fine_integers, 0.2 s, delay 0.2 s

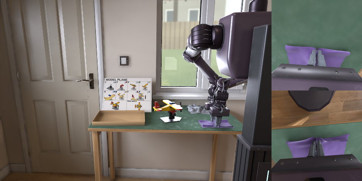R 351 17 16, 12 0 -99, 0 100 0, 3. L 439 17 16, -13 0 -99, 0 -100 0, 6. Base. Camera -862 465 514, 97 8 -21, 8 -100 -1
35111,1695,1603,21,30171,-29,283,43858,1719,1559,-31342,-45,1973,623,0,0,0

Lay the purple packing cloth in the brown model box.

35557,1252,9158,-1757,30172,130,407,44270,2389,9084,-31396,-1851,1971,106,3,-3,-4
